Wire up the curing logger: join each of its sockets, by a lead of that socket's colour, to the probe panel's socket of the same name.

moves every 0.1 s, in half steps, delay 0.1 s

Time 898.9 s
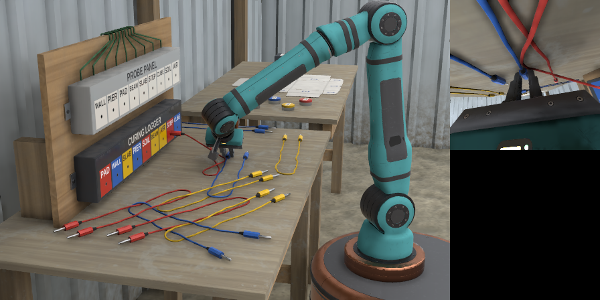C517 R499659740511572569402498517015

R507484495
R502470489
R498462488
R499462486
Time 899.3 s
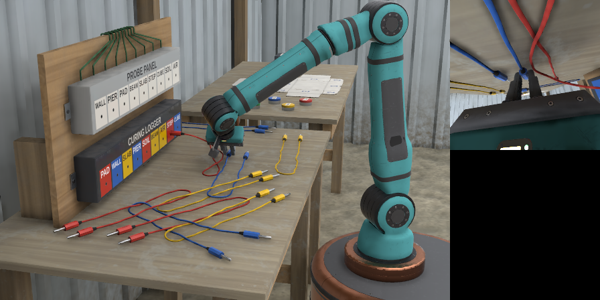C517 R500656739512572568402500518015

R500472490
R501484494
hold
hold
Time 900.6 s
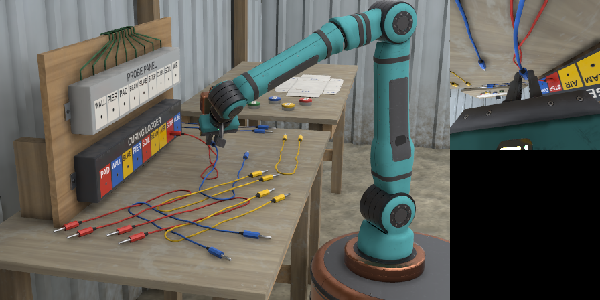C517 R481642713470571563410501456015

R396504354497398501500
R394504359499400502500
R393502380497410503500
R395502409497424502500
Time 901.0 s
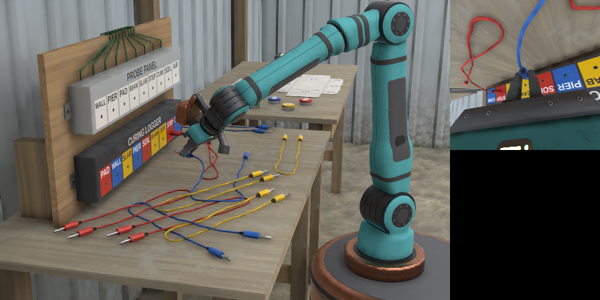C517 R462643688440572536451502413015

R413500448497448502500
R434500478499468503500
R463498498499484503500
R482498503
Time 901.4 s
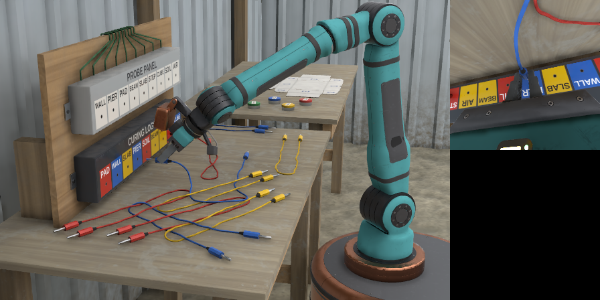C517 R450644681433571520473501404015

hold
R501496502
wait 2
R499496502
R494496502
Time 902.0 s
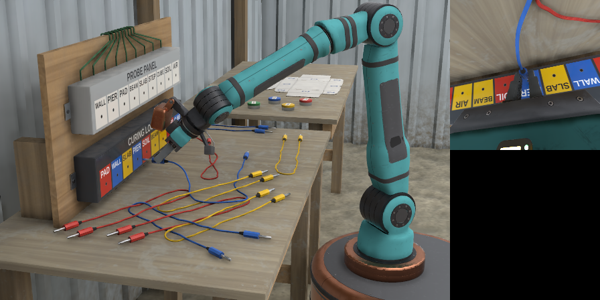C517 R449644681432571518475500403015

R490496503500502500500
R490496503
R491496504
R491498505
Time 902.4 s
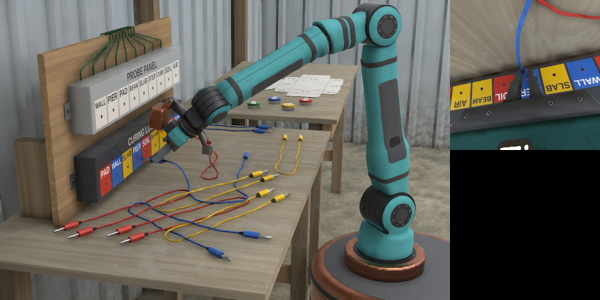C517 R447644681432571519474500403015

R489498505
R489498505
R489496505
R489496505
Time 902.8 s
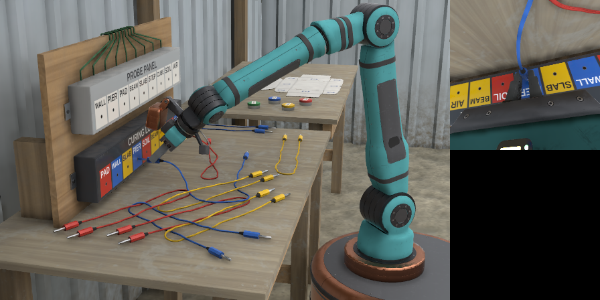C517 R445644682432571519474500404015

R489496505
R489496505
R489496505
R489496505
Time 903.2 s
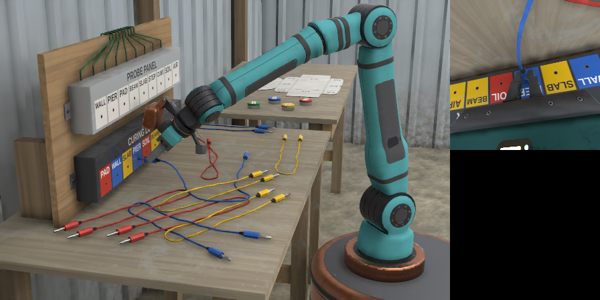C517 R442644683433571519474500403015

R489496505
R487498506
R487498506
R487498506
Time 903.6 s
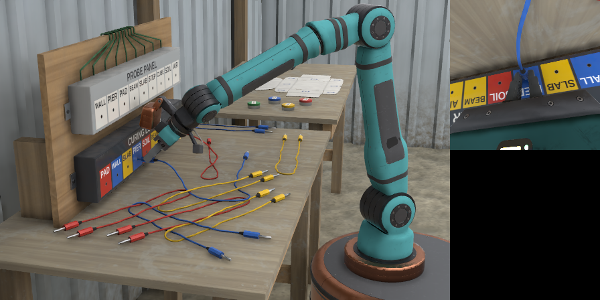C517 R440644683433572519474500404015

R485498506
R481500507
R479500508
R479500508
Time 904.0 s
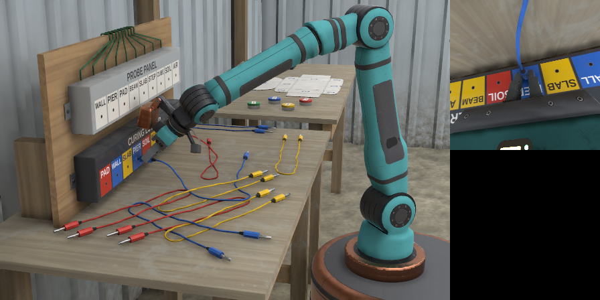C517 R439644683433572519474500404015

R481500507
R481500507
R502498501500500500500
hold
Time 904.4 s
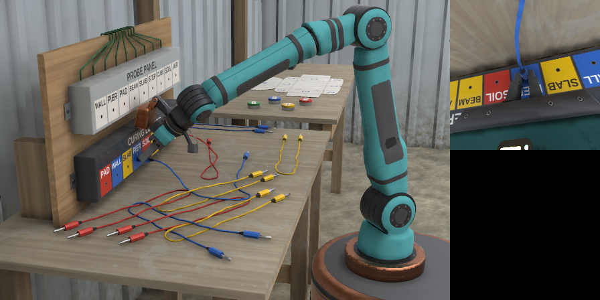C517 R438644684434572519474501404015

hold
R501498502
R501498502501500502500
hold
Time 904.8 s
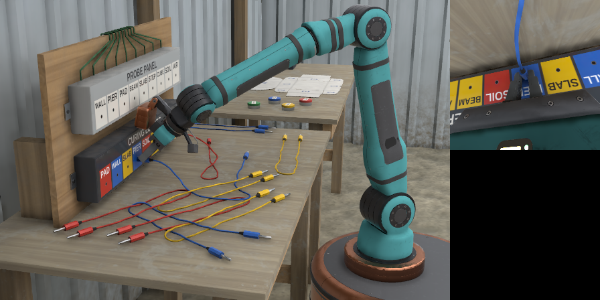C517 R438644684433572519474501404015

hold
R502498501
R504498501
hold
hold
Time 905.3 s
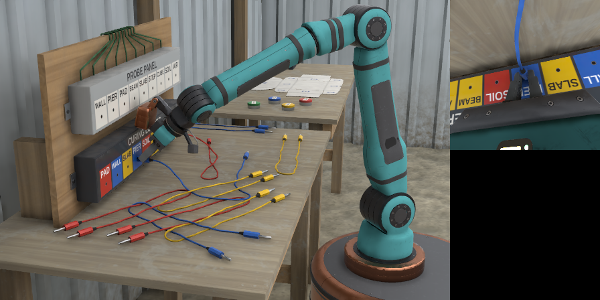C517 R438644684433572519474501403015

R502496501
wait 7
R502496501500500500540
hold
hold
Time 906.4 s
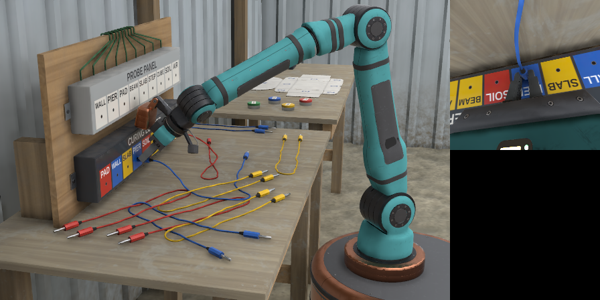C517 R438644684433572519474501403015

hold
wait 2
R502496501
R512482492
R523462477498498501500
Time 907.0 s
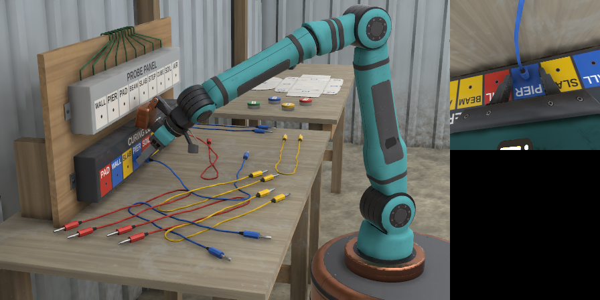C517 R438644684433572519474501403055

R527446439498496501500
R522442403498492501500
R507456366500492500500
R493468347500490500500
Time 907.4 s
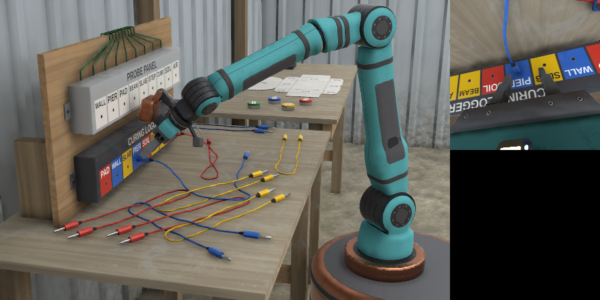C517 R441636675432572517476500403055

R485480337500490500500
R480486334500490500500
R475490336500490502500
R467494337498490502500
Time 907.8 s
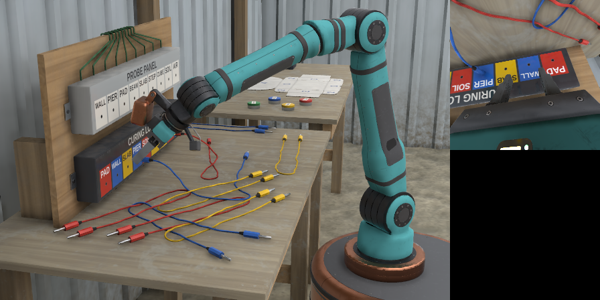C517 R439632643432572513482501402055

R452496344498488500500
R438498352498484500500
R418500380498482500500
R407500412498480500500
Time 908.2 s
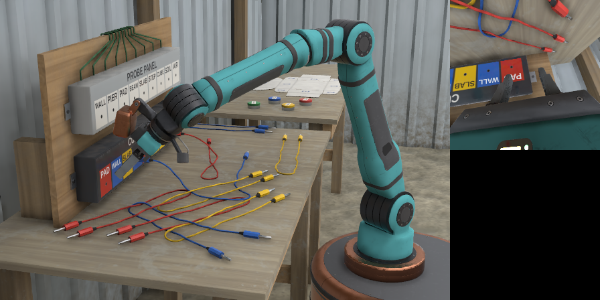C517 R430632615431572508490501401055

R413496451498482500500
R430496476500486500500
R460494493500490500500
R482494500
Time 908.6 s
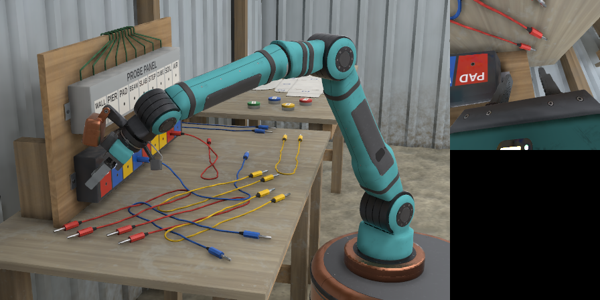C517 R415632605431572501499501400055

hold
R500496504
R500498502
hold
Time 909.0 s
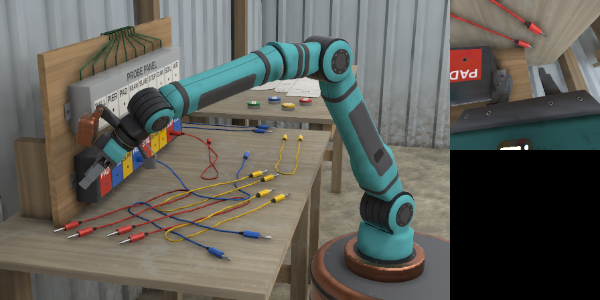C517 R414632605431572500501501400055

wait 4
R504494504
hold
hold
hold
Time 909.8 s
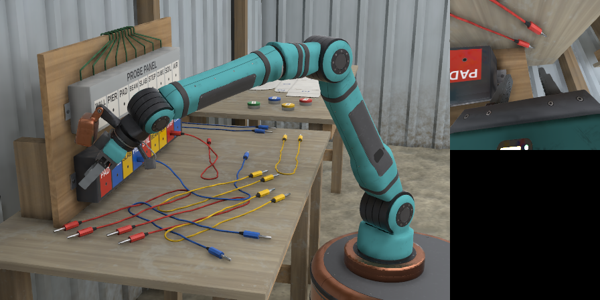C517 R414632606431572500501501400055

hold
R508508506498500502484
R516522510498498502500
R524536522
R528542530500496500500
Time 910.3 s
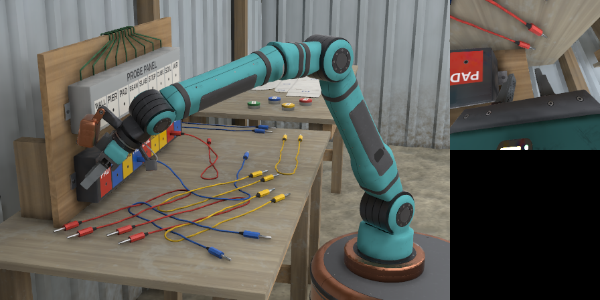C517 R415635607430572499502500400039

R523538532
R517530526
R509514516
hold
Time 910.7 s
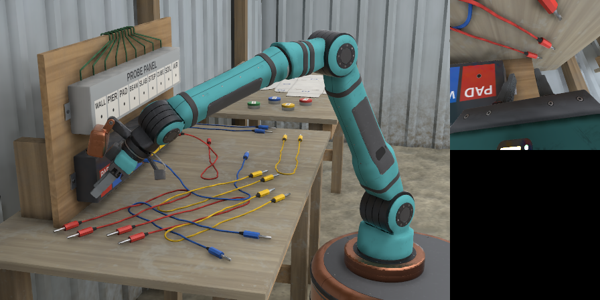C517 R419642611430572498503500400039

R502498504
hold
hold
R490510502
R478526501
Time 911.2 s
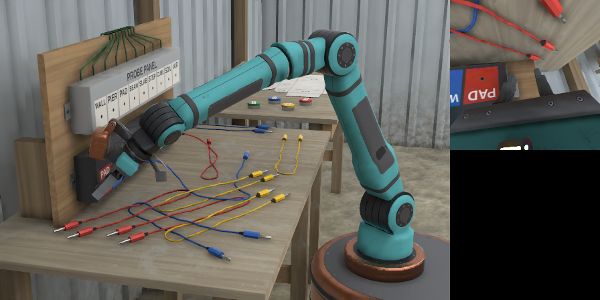C517 R419642612430572498503500400039

R464548501
R458562501
R462566501
R470560501
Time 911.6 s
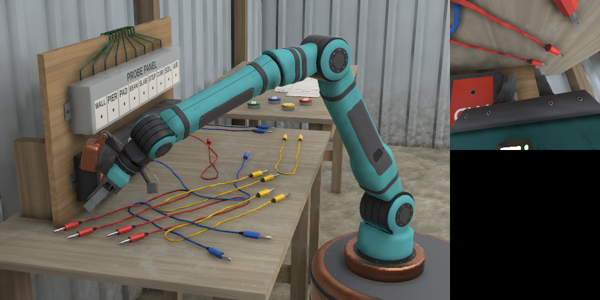C517 R412651612431572498503500400039

R484544501
R492528502
R498514502
hold
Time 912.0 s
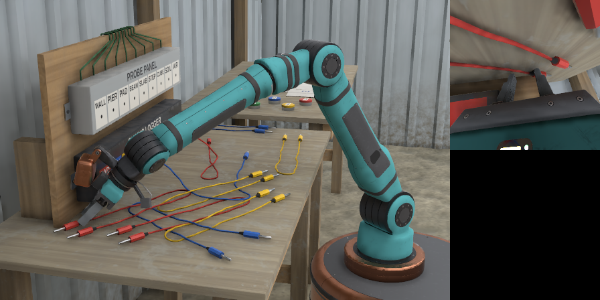C517 R409659612431572498503500400039

R500500502
hold
hold
hold
R500498502500500500496
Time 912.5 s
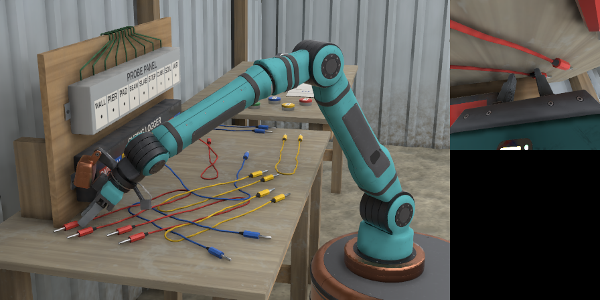C517 R409660612430572498503500400039

hold
R502498502500500500496
hold
R502498500500500500496
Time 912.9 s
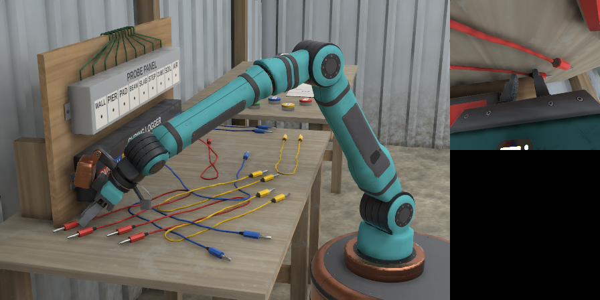C517 R409660612430572498503500400031

hold
R500498500500500500496
hold
R500498502500500500496
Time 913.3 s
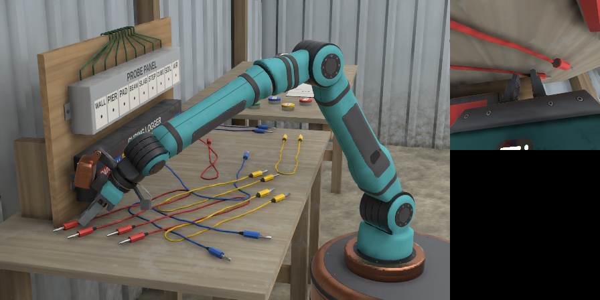C517 R409660612430572498503500400023

hold
R502498502500500500496
hold
R502498502500500500496
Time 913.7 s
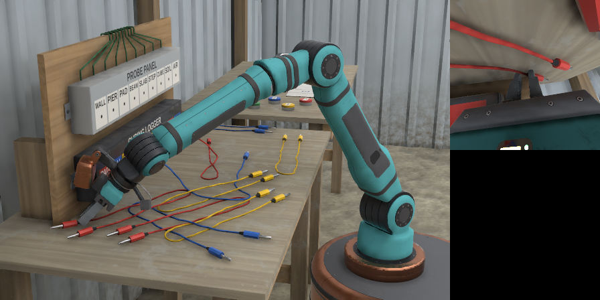C517 R409660612430572498503500400015

hold
R502498502500500500497
hold
R502498502500500500497
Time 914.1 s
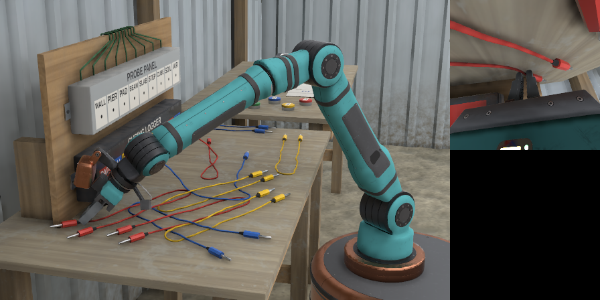C517 R409660612430572498503500400008

hold
hold
hold
R504492500500500500497
R512482498
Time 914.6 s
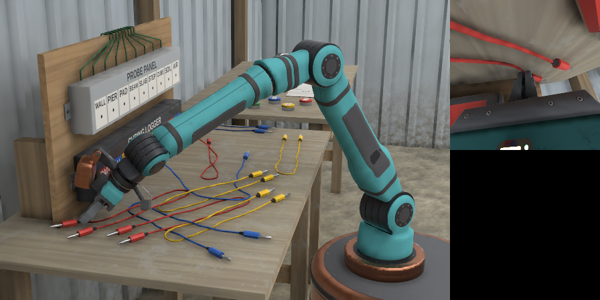C517 R409660612430572498503500400003

R528472495
R550464490500500500506
R569470485
R583484481
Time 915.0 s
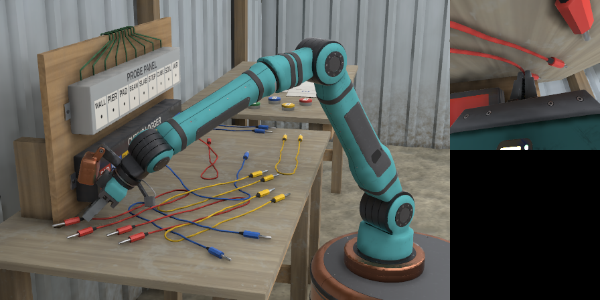C517 R414656610430572498504500400004

R579504481
R565520484
R544524490
R524520495
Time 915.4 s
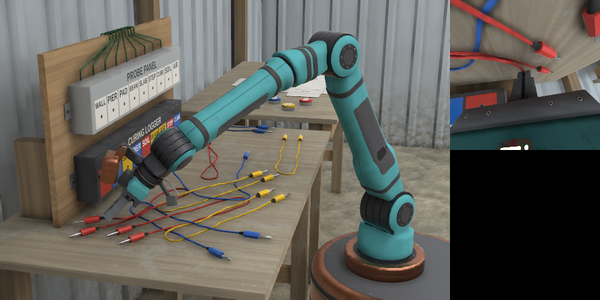C517 R427657607430571498504500400004

R514510501
hold
hold
hold
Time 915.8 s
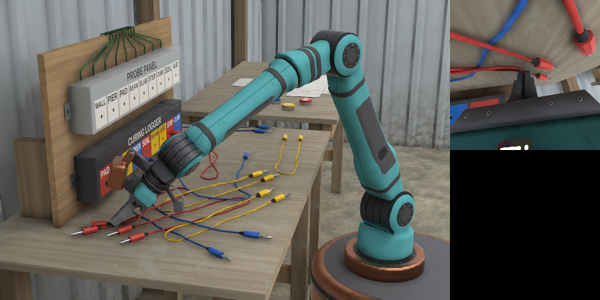C517 R429659606430571498504500400004

R502502500
R502496502500500500500
hold
hold
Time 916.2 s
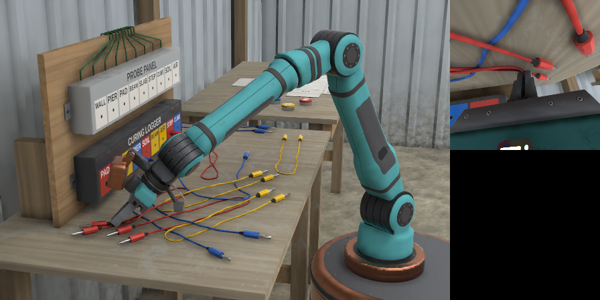C517 R429659606430571498504500400004

hold
R502498502500500500524
hold
hold
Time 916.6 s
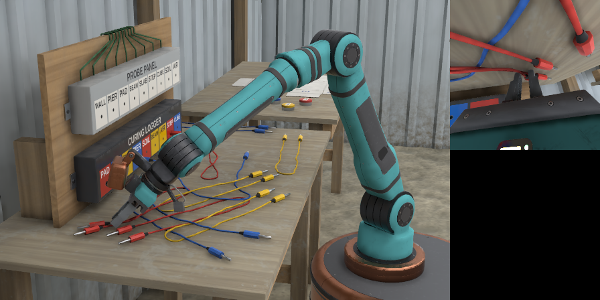C517 R429659606430571498504500400027

hold
R500498502
R492498502
R482500501498502498500
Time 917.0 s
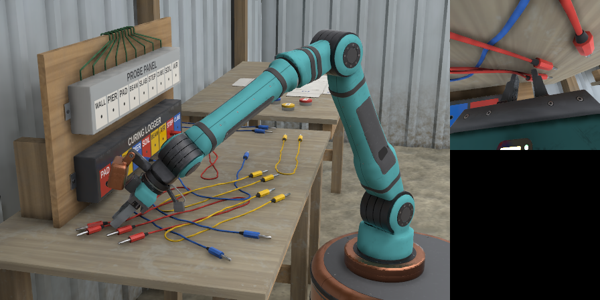C517 R429659606430571498504500400028

R468502503
R458502503500504498500
R456504505
R462506503500502500500
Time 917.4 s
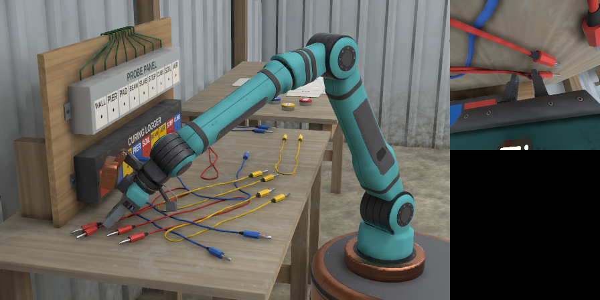C517 R424659607431572499502500400028

R476504504
R486504504
R492504502
hold
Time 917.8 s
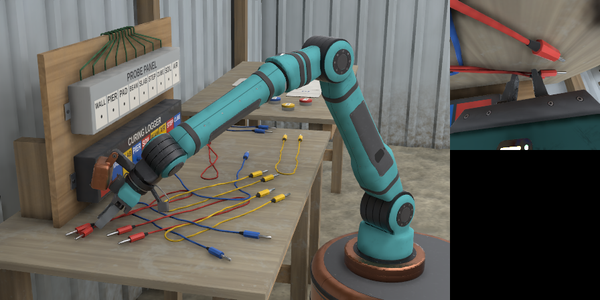C517 R420659607431572499501500400027

hold
hold
hold
R500482502498500500504
R506456502498496500500
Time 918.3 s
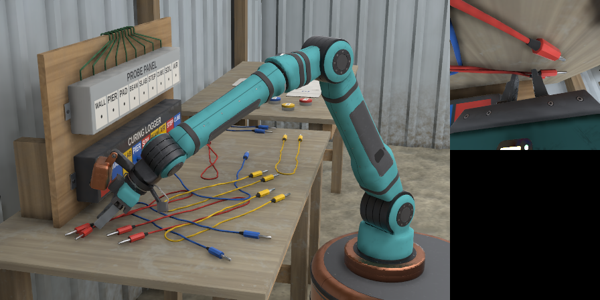C517 R420659607431572499501501400027

R528426502498490500500
R554410501500484500500
R560418500500482502500
R548442499500486500500
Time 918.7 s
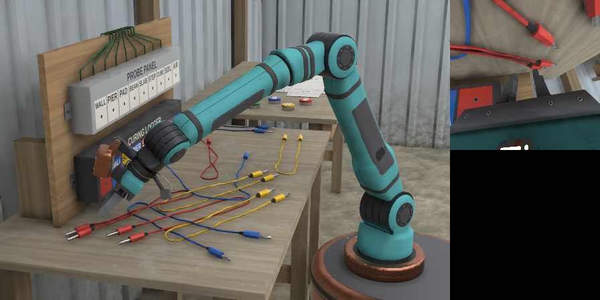C517 R425648607431572495508500400031

R526470500500490500500
R514484502
hold
hold
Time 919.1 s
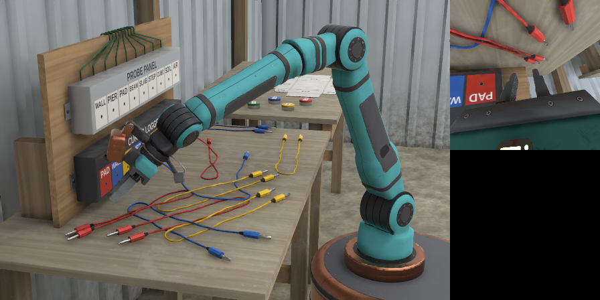C517 R430642607431572491513500401031

hold
R492492501498486500500
R484488500498470500500
R472484500500456500500
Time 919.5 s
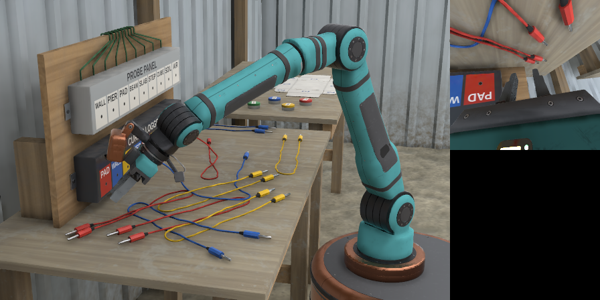C517 R429642606432572486521500402031

R465482499500450500500
R450504494500452500500
R437532487497460501500
R433562482499474502500
